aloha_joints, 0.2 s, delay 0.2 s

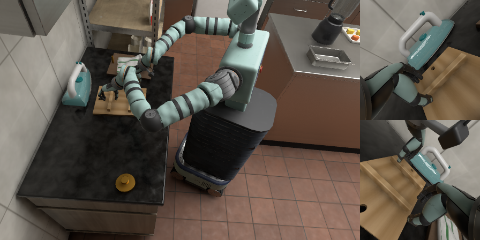R joints 96 10 -83 72 72 -72 89, 531 167 69, 0 0 -100, 91 42 0, 43, tips 13 12 105, 18 67 105, 3 67 106. L joints 56 67 -49 103 69 -92 102, 573 323 70, 0 0 -100, -91 -42 0, 42, tips 13 -11 104, 18 -66 105, 3 -67 105. Torso joints 209. Base. Camera 39 936 935, 15 -60 -79, -91 -39 12
[0.979, 1.169, -0.857, 1.804, 1.203, -1.606, 1.786, 0.53, 0.013, -0.011, 0.104, 0.018, -0.066, 0.105, 0.003, -0.067, 0.105, 1.680, 0.176, -1.456, 1.256, 1.264, -1.258, 1.552, 0.53, 0.013, 0.012, 0.105, 0.018, 0.067, 0.105, 0.003, 0.067, 0.106, 0.209, 0.000, 0.000, 0.000]

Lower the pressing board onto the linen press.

[0.969, 1.177, -0.855, 1.805, 1.198, -1.594, 1.778, 0.46, 0.013, -0.016, 0.104, 0.018, -0.062, 0.105, 0.003, -0.064, 0.105, 1.679, 0.163, -1.457, 1.243, 1.259, -1.255, 1.552, 0.45, 0.013, 0.016, 0.105, 0.018, 0.063, 0.105, 0.003, 0.063, 0.105, 0.209, 0.000, 0.000, 0.001]
